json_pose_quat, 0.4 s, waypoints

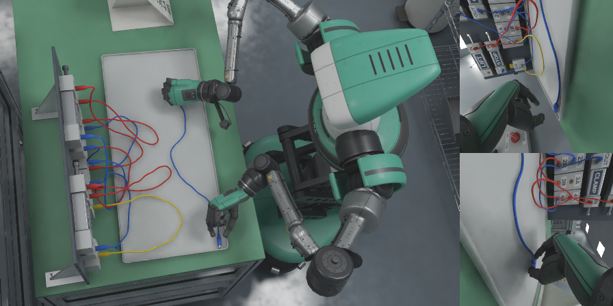R 527 -213 18, 18 -69 -70, 98 21 4, 8, tips 15 30 124, 15 63 125, 7 43 74, -10 40 66, -22 39 60. L 475 249 56, 20 82 -53, -98 21 -4, 9, tips 15 -31 124, 15 -65 126, 7 -44 75, -10 -40 66, -22 -39 60. Base. Camera 720 570 1592, -19 -33 -93, -97 20 13
{"right": {"position": [0.527, -0.213, 0.018], "rotation": [0.312, 0.585, 0.714, -0.227], "gripper": 0.008, "thumb": [0.015, 0.030, 0.124], "index": [0.015, 0.063, 0.125], "middle": [0.007, 0.043, 0.074], "ring": [-0.010, 0.040, 0.066], "little": [-0.022, 0.039, 0.060]}, "left": {"position": [0.475, 0.249, 0.056], "rotation": [0.387, -0.557, 0.675, 0.291], "gripper": 0.009, "thumb": [0.015, -0.031, 0.124], "index": [0.015, -0.065, 0.126], "middle": [0.007, -0.044, 0.075], "ring": [-0.010, -0.040, 0.066], "little": [-0.022, -0.039, 0.060]}, "base": [0.000, 0.000, 0.000]}

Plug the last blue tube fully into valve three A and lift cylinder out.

{"right": {"gripper": 0.000, "thumb": [0.015, 0.037, 0.124], "index": [0.016, 0.055, 0.125], "middle": [0.006, 0.043, 0.074], "little": [-0.021, 0.039, 0.060]}, "left": {"thumb": [0.015, -0.030, 0.124], "middle": [0.007, -0.044, 0.074], "little": [-0.021, -0.039, 0.059]}}
